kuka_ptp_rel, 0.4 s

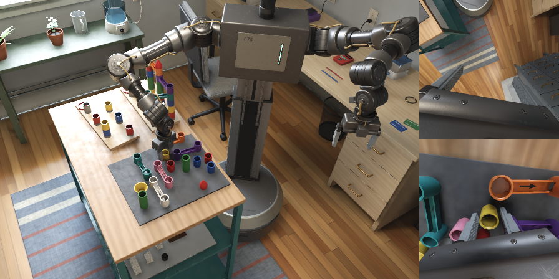R joints 69 60 -110 114 -59 -24 83, 341 -389 42, 0 0 -100, -83 55 0, 48. L joints 130 32 -129 91 -75 32 142, 539 328 419, 1 0 -100, 0 100 0, 110. Torso joints 858. Base. Camera 1524 -93 1368, -70 -6 -71, -11 99 3

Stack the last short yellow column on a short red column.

R: PTP_REL {A1 -0.07, A2 0.15, A3 0.03, A4 -0.03, A5 0.14, A6 -0.03, A7 -0.21}
R: GRIP(7.9)
L: PTP_REL {A1 -0.02, A2 -0.06, A3 0.00, A4 -0.07, A5 0.00, A6 0.03, A7 -0.01}
